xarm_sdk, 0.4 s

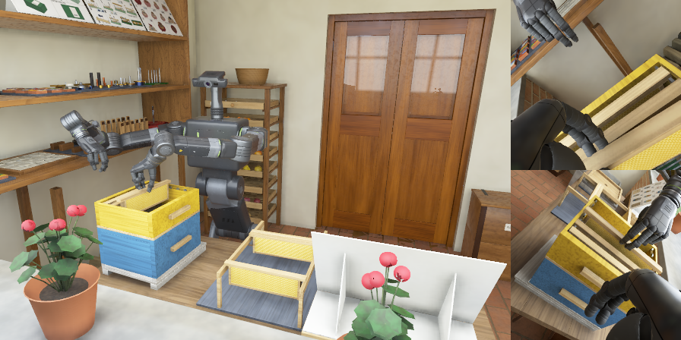R 478 -330 360, 0 0 -100, 9 100 0, 27, tips 15 25 124, 24 68 126, 6 68 126, -10 40 66, -21 39 60. L 537 -53 322, -1 -5 -100, 8 100 -5, 16, tips 15 -31 124, 24 -62 126, 6 -62 125, -10 -43 56, -22 -42 51. Base. Camera 1663 798 785, -91 -32 -27, -34 94 1
right.set_servo_cartesian([477.7, -329.6, 360.1, 179.9, 0.2, 174.6])
right.set_gripper_position(242)
right.move_thumb(15.0, 25.5, 124.5)
right.move_index(24.2, 67.7, 125.8)
right.move_middle(6.0, 67.8, 125.6)
right.move_ring(-10.0, 40.0, 66.0)
right.move_little(-21.0, 38.8, 59.8)
left.set_servo_cartesian([536.9, -53.3, 322.3, -176.9, -0.1, 175.5])
left.set_gripper_position(142)
left.move_thumb(14.7, -31.0, 124.0)
left.move_index(24.4, -61.6, 125.6)
left.move_middle(5.8, -62.5, 124.8)
left.move_ring(-10.0, -43.1, 55.7)
left.move_little(-21.9, -41.7, 50.5)
base.move(0.0, 0.0, 0.0)

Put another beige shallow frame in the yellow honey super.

right.set_servo_cartesian([477.5, -329.8, 360.1, 180.0, 0.2, 174.6])
right.move_thumb(14.9, 25.3, 124.5)
right.move_index(24.3, 67.7, 125.8)
right.move_middle(6.0, 67.8, 125.5)
right.move_ring(-10.1, 40.1, 65.5)
right.move_little(-20.6, 38.7, 59.8)
left.set_servo_cartesian([538.9, -54.4, 307.7, -177.5, -0.9, 177.2])
left.set_gripper_position(13)
left.move_thumb(18.6, -57.8, 113.4)
left.move_index(21.5, -45.8, 119.7)
left.move_middle(5.3, -49.9, 119.2)
left.move_ring(-10.1, -43.3, 55.6)
left.move_little(-21.6, -41.7, 50.4)
base.move(-0.1, 0.0, 0.0)
